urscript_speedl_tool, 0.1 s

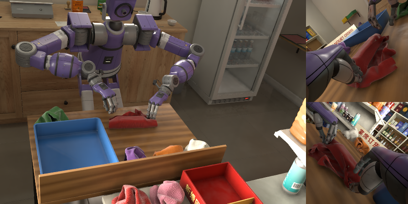R -73 862 1295, 23 96 -18, 76 -29 -58, 27, tips 15 26 124, 21 67 125, 4 68 125, -13 68 121. L 125 899 1333, -16 93 -33, 41 37 83, 0, tips 13 -41 125, 21 -51 126, 3 -48 126, -12 -47 121. Base. Camera 927, 8 52 85, 99 -16 0

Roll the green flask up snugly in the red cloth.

speedl(in_tool([0.010, 0.030, -0.050, 0.26, -0.08, 0.48]), a=5) # right
rq_move(183) # right
set_thumb([0.000, 0.000, 0.000]) # right
set_index([0.000, 0.000, 0.000]) # right
set_middle([0.000, 0.000, 0.000]) # right
set_ring([0.000, 0.000, 0.000]) # right
speedl(in_tool([0.000, 0.000, 0.000, 0.04, 0.01, -0.01]), a=5) # left
rq_move(255) # left
set_thumb([0.000, 0.000, 0.000]) # left
set_index([0.000, 0.000, 0.000]) # left
set_middle([0.000, 0.000, 0.000]) # left
set_ring([0.000, 0.000, 0.000]) # left
set_base([0.000, 0.000, 0.00])
